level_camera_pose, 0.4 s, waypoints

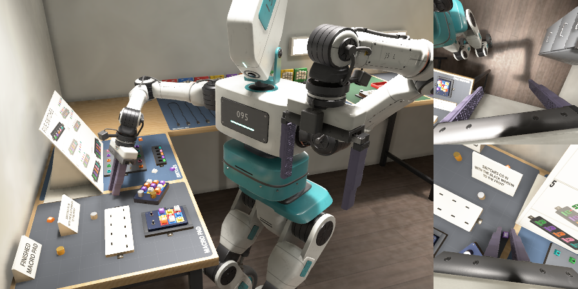R -359 670 1047, -28 94 -19, -57 0 82, 24. L 182 366 580, 0 100 0, 65 0 -76, 128. Base. Camera 1492, 0 43 90, 100 1 0
R410667512472594481443500582024 L545592395500600500565500424128 B500500500

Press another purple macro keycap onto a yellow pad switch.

R410668512472594481443500582000
